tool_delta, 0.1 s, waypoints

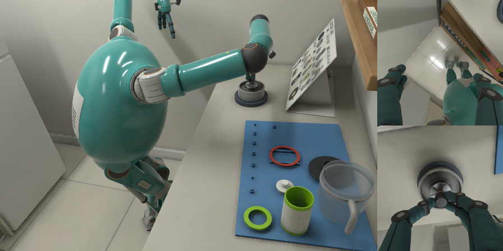R 220 653 1190, -9 100 3, -40 -1 -92, 17, tips 0 -17 145, 12 18 146, -12 17 146. L -147 489 1407, 0 100 0, 40 0 -92, 126, tips 0 75 145, 12 -74 147, -12 -74 147. Base. Camera 767, -6 60 80, 100 9 0

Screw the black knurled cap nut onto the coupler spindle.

R501500503500500500486t500527487i500475488m500476489 L500500500 B500500500
